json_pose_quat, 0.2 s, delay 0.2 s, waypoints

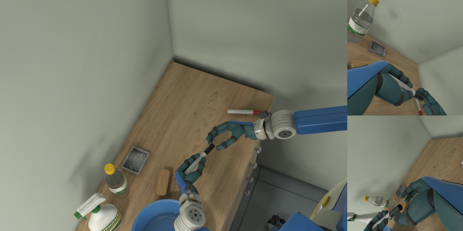R 508 -4 968, 17 98 -7, 85 -18 -50, 38, tips 15 21 125, 23 75 126, 7 73 126. L 504 73 971, 14 -99 -8, -86 -16 49, 5, tips 15 -36 124, 24 -55 126, 6 -56 125. Base. Camera 119 457 2247, 38 -30 -87, -71 -70 -7
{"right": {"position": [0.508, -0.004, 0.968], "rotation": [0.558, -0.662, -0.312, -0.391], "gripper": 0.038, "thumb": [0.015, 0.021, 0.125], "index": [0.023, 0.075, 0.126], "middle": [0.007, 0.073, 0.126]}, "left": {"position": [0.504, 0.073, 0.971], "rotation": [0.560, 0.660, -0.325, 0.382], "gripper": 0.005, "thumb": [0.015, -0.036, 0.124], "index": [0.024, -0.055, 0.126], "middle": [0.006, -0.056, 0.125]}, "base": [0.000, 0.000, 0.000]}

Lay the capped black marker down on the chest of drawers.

{"right": {"position": [0.507, 0.003, 0.968], "gripper": 0.023, "thumb": [0.016, 0.028, 0.123], "index": [0.023, 0.070, 0.125], "middle": [0.007, 0.069, 0.124]}, "left": {"rotation": [0.558, 0.659, -0.329, 0.383], "gripper": 0.000, "thumb": [0.017, -0.056, 0.116], "index": [0.021, -0.044, 0.122], "middle": [0.005, -0.046, 0.120]}, "base": [0.000, -0.001, 0.000]}
